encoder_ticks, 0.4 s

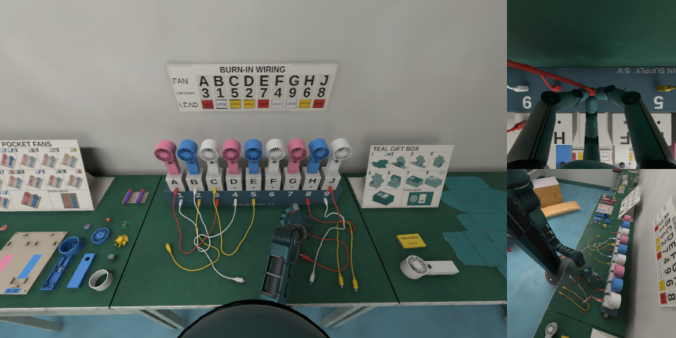R joints 17 2 105 -25 -63 -55, 564 -151 63, 89 0 -46, 23 87 45, 2, tips 0 -12 150, 12 7 150, -2 1 145. Torso joints 660. Base. Head 0 46. Camera 111 0 757, 70 0 -72, 0 -100 0
2242,2074,3246,1768,1329,1418,2,0,-12,150,12,7,150,-2,1,145,660,0,0,2048,2049,2569

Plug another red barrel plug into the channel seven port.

2232,2107,3198,1757,1345,1440,0,1,7,138,-10,-12,131,2,-1,142,660,0,0,2048,2049,2569
